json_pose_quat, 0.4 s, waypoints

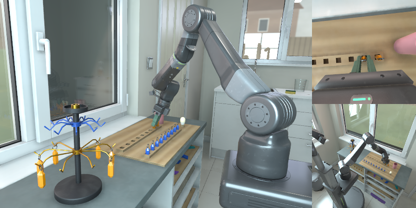R 557 -355 45, 37 -2 -93, -7 -100 0, 16. Base. Camera 153 710 381, 34 -92 -19, -93 -36 3
{"arm": {"position": [0.557, -0.355, 0.045], "rotation": [0.005, 0.981, -0.035, 0.190], "gripper": 0.016}, "base": [0.000, 0.000, 0.000]}

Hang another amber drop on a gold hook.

{"arm": {"position": [0.556, -0.352, 0.064], "gripper": 0.000}}
